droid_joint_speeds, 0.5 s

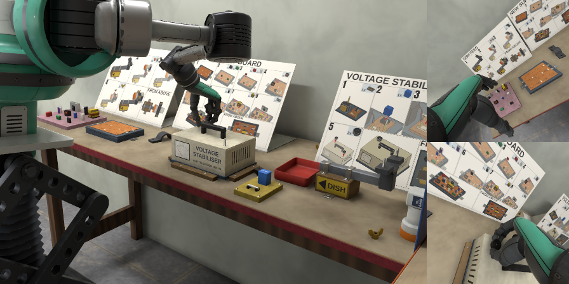R joints 93 33 -102 101 43 -77 97, 554 -84 829, 1 0 -100, 95 -30 1, 19, tips 16 29 124, 24 61 126, 6 64 125, -10 40 65, -21 39 59. L joints -1 47 45 125 61 -98 1, 389 452 981, 0 0 -100, -100 0 0, 96, tips 15 12 123, 21 -106 124, 4 -106 125, -13 -107 122, -28 -104 102. Torso joints 225. Base. Camera -419 -914 1192, 73 60 -32, 64 -77 1

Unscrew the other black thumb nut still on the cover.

[0.20, 0.30, -0.23, -0.11, 0.89, 1.25, -2.17, 0.97, 0.000, 0.005, -0.001, -0.002, -0.005, -0.002, 0.000, -0.002, -0.001, 0.000, 0.000, -0.008, 0.000, 0.000, -0.005, 0.00, 0.00, 0.00, 0.00, 0.00, 0.00, 0.00, 0.00, 0.000, 0.000, 0.000, 0.000, 0.000, 0.000, 0.000, 0.000, 0.000, 0.000, 0.000, 0.000, 0.000, 0.000, 0.000, 0.000, 0.000, 0.000, 0.000]
